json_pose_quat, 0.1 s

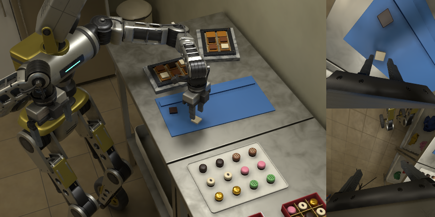R 329 -289 315, 0 0 -100, 0 100 0, 110. L 482 228 50, -1 0 -100, 4 100 0, 39. Base. Camera 1203 -876 1329, -45 57 -69, 81 59 -4
{"right": {"position": [0.329, -0.289, 0.315], "rotation": [0.000, 0.000, 1.000, 0.000], "gripper": 0.110}, "left": {"position": [0.482, 0.228, 0.050], "rotation": [0.003, -0.021, -1.000, 0.001], "gripper": 0.039}, "base": [0.000, 0.000, 0.000]}

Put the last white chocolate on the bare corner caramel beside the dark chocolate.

{"left": {"position": [0.483, 0.226, 0.044], "rotation": [0.002, -0.022, -1.000, 0.004]}}
